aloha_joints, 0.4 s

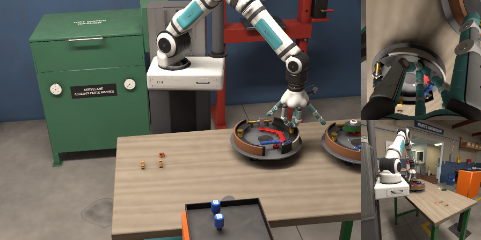R joints -59 37 94 0 48 78, 359 492 109, 0 0 -100, 94 -33 0, 2, tips 0 -8 143, 108 -35 134, 6 6 143, -7 6 143, -105 -34 136. Torso joints 721. Base. Camera 1966 267 1006, -87 -11 -48, -11 99 -4
[-1.024, 0.640, 1.649, -0.001, 0.846, 1.359, 0.01, 0.000, -0.008, 0.143, 0.108, -0.035, 0.134, 0.006, 0.006, 0.143, -0.007, 0.006, 0.143, -0.105, -0.034, 0.136, 0.721, 0.000, 0.000, 0.000]

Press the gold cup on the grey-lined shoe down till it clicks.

[-1.022, 0.632, 1.657, 0.004, 0.847, 1.354, 0.19, 0.000, -0.022, 0.147, 0.113, -0.037, 0.129, 0.013, 0.018, 0.147, -0.013, 0.019, 0.147, -0.113, -0.037, 0.129, 0.722, 0.000, 0.000, 0.000]
